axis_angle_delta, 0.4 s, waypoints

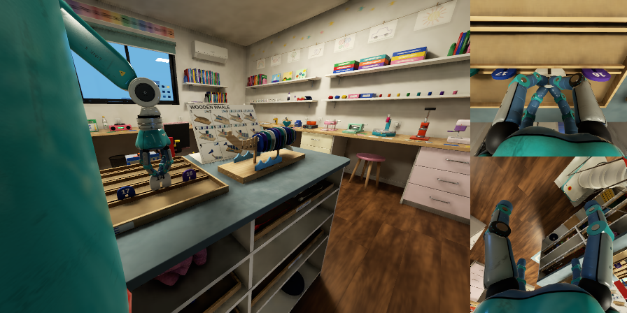R 371 -196 1179, 0 0 -100, 0 100 0, 126, tips 0 -73 123, 72 0 123, 0 72 123, -72 0 123. L 221 543 909, 1 -1 -100, 71 71 0, 7, tips 0 11 120, 11 0 120, 0 -10 120, -10 0 119. Base. Head 52 17. Camera 134 73 1089, 59 75 -30, 78 -62 0

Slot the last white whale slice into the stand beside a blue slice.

right position: 0.0 0.0 0.0
left position: 0.2 0.0 2.2; rotation: -0.25 -0.92 0.31 0.1; gripper: 0.0; thumb: 0.0 -1.0 -0.6; index: -1.9 0.0 -1.3; middle: 0.0 1.8 -1.2; ring: 1.7 0.0 -1.1
base: 0.0 0.0 0.0
